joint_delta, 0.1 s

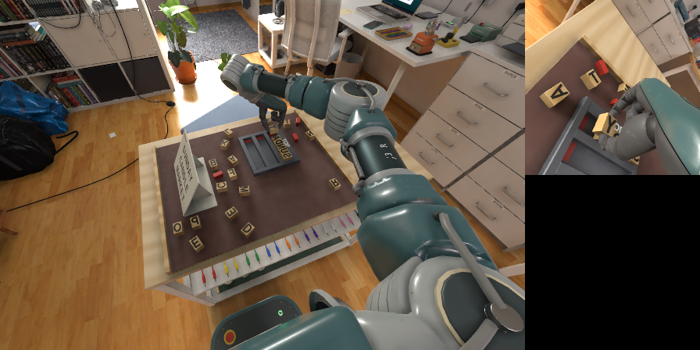R joints 83 29 -89 60 58 -112 114, 624 -266 67, -21 0 -98, 0 -100 0, 14, tips 15 27 124, 15 66 125, 7 45 63, -10 42 56, -22 42 51. Torso joints 577. Base. Camera 123 -30 548, 54 -21 -81, -36 -93 0

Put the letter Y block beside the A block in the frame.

R500500500502499500499486t501514497i503488497m500500500r500501500l500500500 B500500500
